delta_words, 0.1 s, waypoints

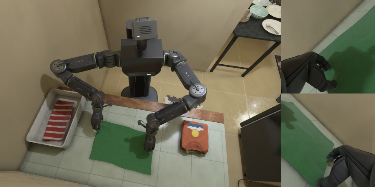R -242 1004 293, -1 99 -11, -15 -11 -98, 56, tips 13 5 104, 18 73 105, 3 74 105, -11 73 102, -23 75 92. L 61 1006 167, 1 100 0, 15 0 99, 34, tips 13 -16 104, 17 -63 105, 3 -63 105, -11 -63 102, -23 -66 92. Base. Camera 1909, 2 89 46, 100 -2 0

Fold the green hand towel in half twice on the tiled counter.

R up 2 away 1 tipaway 0 open 1t500500500i500501500m500500500r500500500l499500500 L left 1 up 9 near 5 tipleft 1 open 1t500500500i500500500m500500500r500500500l500500500 B500500500
